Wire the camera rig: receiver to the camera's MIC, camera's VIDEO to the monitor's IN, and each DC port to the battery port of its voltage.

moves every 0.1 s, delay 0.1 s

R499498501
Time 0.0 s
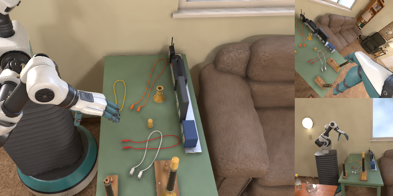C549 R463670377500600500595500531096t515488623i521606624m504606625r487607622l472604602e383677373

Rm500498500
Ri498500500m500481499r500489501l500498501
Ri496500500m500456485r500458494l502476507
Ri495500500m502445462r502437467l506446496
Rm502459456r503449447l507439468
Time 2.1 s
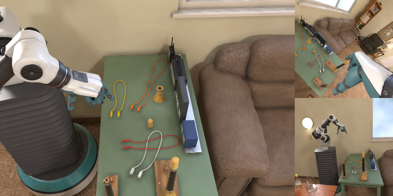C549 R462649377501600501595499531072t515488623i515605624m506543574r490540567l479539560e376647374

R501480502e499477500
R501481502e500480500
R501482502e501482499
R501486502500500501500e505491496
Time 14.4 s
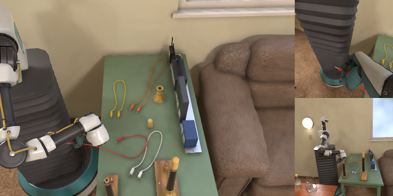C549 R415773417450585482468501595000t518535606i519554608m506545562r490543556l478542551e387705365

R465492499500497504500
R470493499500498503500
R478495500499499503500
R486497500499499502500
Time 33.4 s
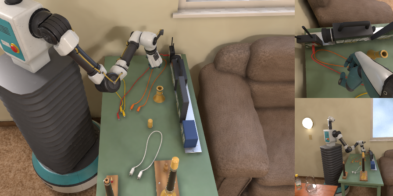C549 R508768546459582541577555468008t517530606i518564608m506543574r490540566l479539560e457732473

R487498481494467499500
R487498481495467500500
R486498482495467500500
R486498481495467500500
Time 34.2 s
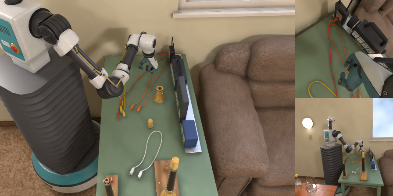C549 R498768530448584487579554531008t517530606i518564608m506543574r490540566l479539560e460727460

R496499496499492500500
hold
hold
R499498501500500500500
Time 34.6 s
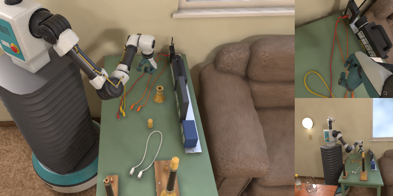C549 R496768528449584480575554538008t517530606i518564608m506543574r490540566l479539560e460726459

hold
R498498500500498500500
R497499497500493500500
R494500492499486501500
R489500488498477502500
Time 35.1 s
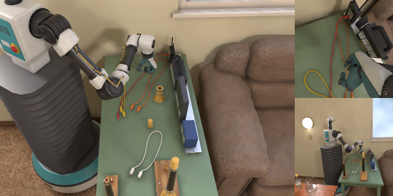C549 R496768527451584477572554543008t517530606i518564608m506543574r490540566l479539560e461725458

R486500484498471502500
R484501482498468503500
R485501481499468504500
R485501482499467505500
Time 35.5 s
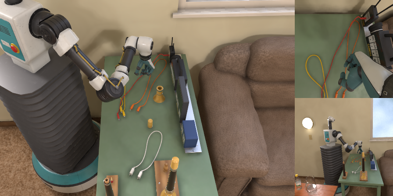C549 R491769519462581456548558566008t517530606i518564608m506543574r490540566l479539560e461722452

R485501481499467505500
R484501481499467506500
R484501481499467506500
R484501481499467505500
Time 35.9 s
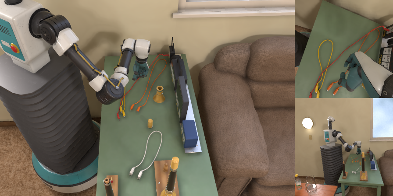C549 R486770511480579441509561579008t517530606i518564608m506543574r490540566l479539560e462718447

R483502480499467505500
R484502480499468506500
R484502480500468507500
R484503480501468507500
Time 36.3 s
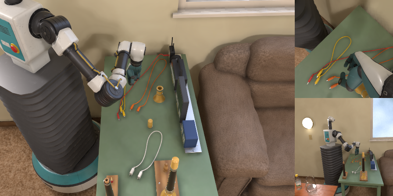C549 R479771501505577437463560571008t517530606i518564608m506543574r490540566l479539560e462714441

R484504479501468508500
R485505478502468509500
R486505479502468510500
R486506479502468512500
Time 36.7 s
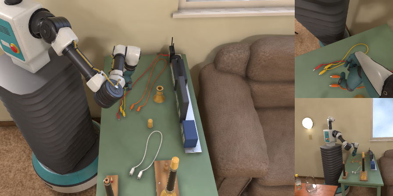C549 R474773492523581446429552547008t517530606i518564608m506543574r490540566l479539560e464705435

R486507479503469513500
R486507479503470513500
R487507479503471513500
R488507481503473513500
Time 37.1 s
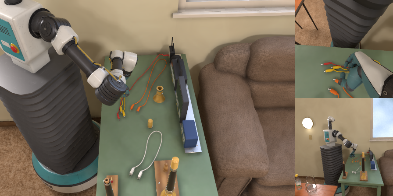C549 R469777485529587459409538517008t517530606i518564608m506543574r490540566l479539560e467696432

R489506483503475511500
R490505486502478509500
R493504488502482508500
R495503492501488506500
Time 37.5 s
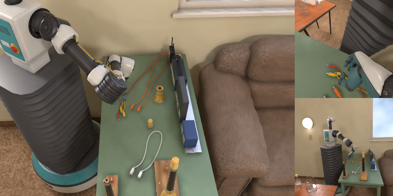C549 R465780478527593473404523484008t517530606i518564608m506543574r490540566l479539560e466693430

R497501495500492504500
R498500499500496502500
R499499500
hold
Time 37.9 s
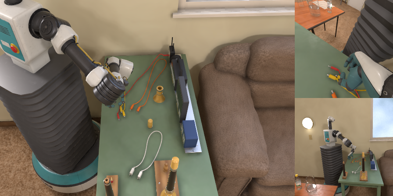C549 R464780476525594476405519477008t517530606i518564608m506543574r490540566l479539560e466694429

hold
hold
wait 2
R500500503
hold
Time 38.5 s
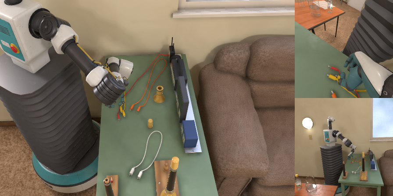C549 R464781477525594476405520477008t517530606i518564608m506543574r490540566l479539560e465694429

hold
hold
R501504495
R503510488500499499500
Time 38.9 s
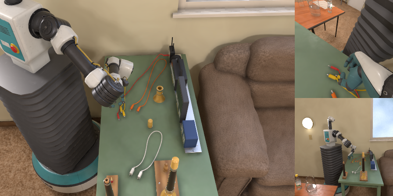C549 R465781476525594476405520477008t517530606i518564608m506543574r490540566l479539560e464695429

R504514484500498499500
R504516484500498500500
R503516490
R501516495
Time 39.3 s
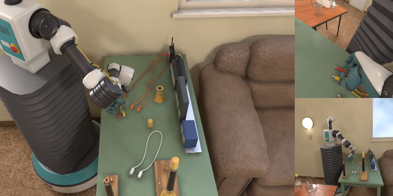C549 R466788470526594476405520475008t517530606i518564608m506543574r490540566l479539560e460698426

R499512500
R499509501
R500504502
hold
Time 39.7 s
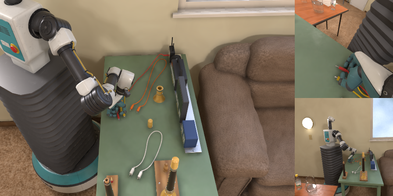C549 R466792469526594476405520475008t517530606i518564608m506543574r490540566l479539560e452707426

hold
hold
Rt500505500i501495500
hold
Ri501495500
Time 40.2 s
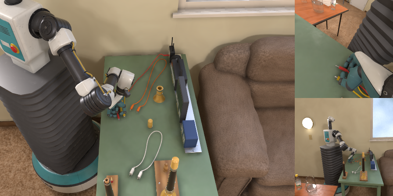C549 R466792470526594476405520475002t518534606i518560608m506543574r490540566l479539560e451707426

Ri500495500
Rt500501500i500495500
Rt500501500i500495500
Ri500497500
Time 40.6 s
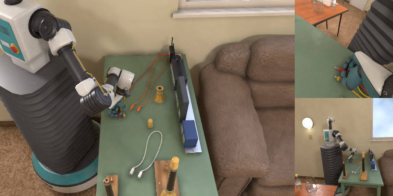C549 R466792470526594476405520475000t517535607i519556609m506543574r490540566l479539560e452707426

Rt500501498i500498498m500501499r500500499l500500499
Rt501503497i501496497m500500497r500500497l500500498
R500500501t501504497m500500497l501500497
Rt501506498i501495498m500500497r500500497
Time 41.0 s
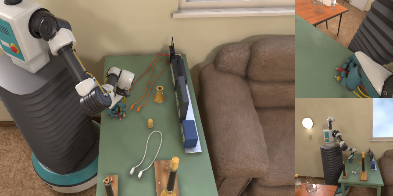C549 R466793469526594476405520475000t518535606i519555608m506543572r490540564l479539558e451708426

R499500501m500500497r500500497l501501497
Rm500500497r500500497
Rt500505498i501495497m500500497r500500497l500500498
Rm500500497r500500497l500500498
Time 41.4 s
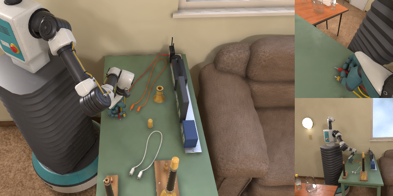C549 R466793469526594476405520475000t518534607i519555608m507544568r490540560l479539554e451708426

hold
Rm500500497r500501498l500501498
hold
hold
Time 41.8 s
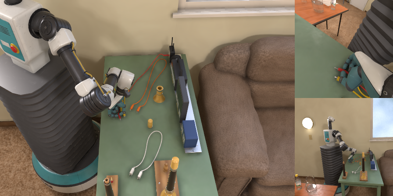C549 R466793469526594476405520475000t518534607i519555608m507544565r490541558l479540552e451708426

R499488506m500501498r499501499l500501499
R499477510500501499500
R501471514499508495500
R503472516497515492500t501506497r500501499l500501499
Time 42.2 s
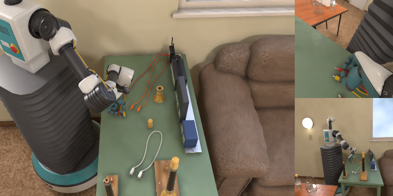C549 R466786472528593475405523479000t518534607i519555608m507545563r490542557l478541552e461698427

R505473519495521489500
R507474520494525487500
R508476519493527486500e534458529
R509478518493525486500e529460532
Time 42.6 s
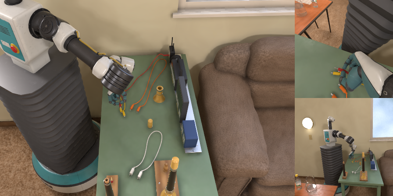C549 R469775479532585458408539507000t518534607i519555608m507545563r490542556l478542551e477679437

R508480518494525486500e521469527
R509480519495526486500e511483515
R510480520496528485500e504494506
R512482520497530485500
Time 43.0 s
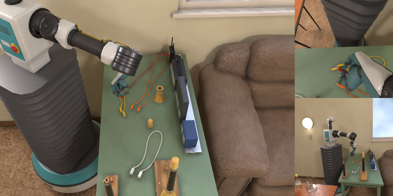C549 R474766486528573438429559538000t518534607i519555608m507545563r490542556l478542551e483670444

R512484519498530486500
R512486519499531487500
R512489519500532487500e502496503
R512492518501532488500e503494504
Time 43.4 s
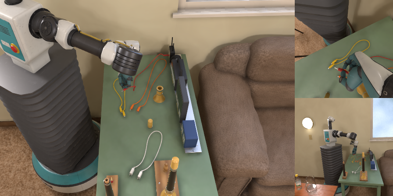C549 R479761493511569428463570562000t518534607i519555608m507545563r490542556l478542551e483670445

R513493518501532489500e503492505
R512494518501532489500e507481514
R513495518500532489500e510470524
R512495519500532489500
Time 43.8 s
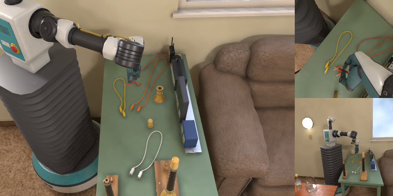C549 R483759499492569428499572570000t518534607i519555608m507545563r490542556l478542551e486661451

R512495519500532489500
R512495517500532490500
R512495515500530491500
R509496512500525492500
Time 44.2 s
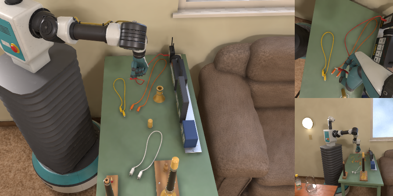C549 R488757507470572438542569559000t518534607i519555608m507545563r490542556l478542551e488652460

R506497509500518494500
R503498506500510497500
R500498502
Rt501507496i501496498r500501500
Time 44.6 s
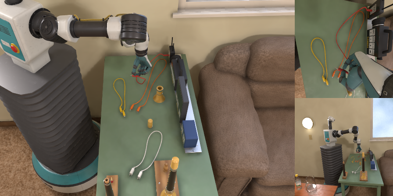C549 R489757509465573442552567553000t518534607i519555608m507545563r490542556l478542551e489649464

hold
hold
hold
hold
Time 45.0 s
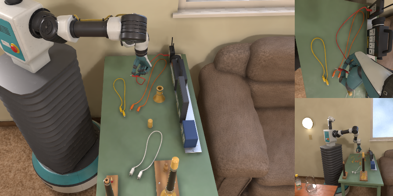C549 R489757509465573442551567553000t518535606i520555608m507545563r490543556l478542551e489649464

R499498500
hold
hold
R500498502500506497500
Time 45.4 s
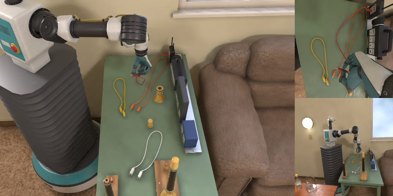C549 R489757508465573442551567553000t518535606i520555608m507545563r490543556l478542551e489649463

R503497505501513495500
R506497510501521494500
R510498513502527493500
R511499515502530492500
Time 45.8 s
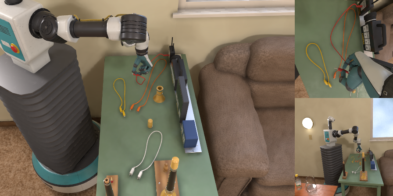C549 R491757512457577453569562538000t518535606i520555608m507545563r490543556l478542551e489647466

R511500515503531492500
R511500515504532492500
R511500515505533492500
R509501514506533492500
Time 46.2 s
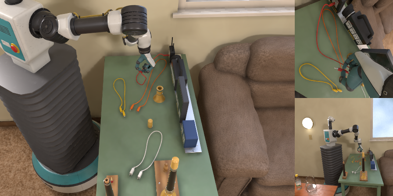C549 R496758520450585483586551502000t518535606i520555608m507545563r490543556l478542551e489644471

R509501514506532492500
R509501515507532493500
R509502515507532493500
R509504515507533493500
